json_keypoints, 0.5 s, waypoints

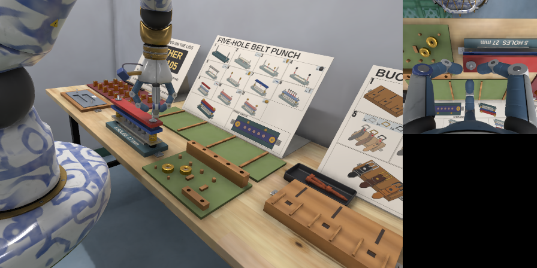R 401 85 121, 0 1 -100, 50 87 0, 31, tips 0 -23 132, 20 11 132, -20 11 132. Base. Camera 29 -448 386, 66 61 -44, 72 -69 10
{"arm": {"points": [401.1, 84.3, 241.1, 388.2, 63.2, 121.0, 413.6, 107.0, 121.3], "thumb": [0.0, -23.4, 132.2], "index": [20.3, 11.5, 132.1], "middle": [-20.2, 11.4, 132.2]}, "base": [0.0, 0.0, 0.000]}

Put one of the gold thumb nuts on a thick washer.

{"arm": {"points": [403.2, 64.2, 256.0, 390.1, 42.8, 135.9, 415.3, 86.4, 136.0], "index": [20.3, 11.0, 132.0], "middle": [-19.7, 11.8, 132.1]}, "base": [0.5, -0.3, 0.000]}
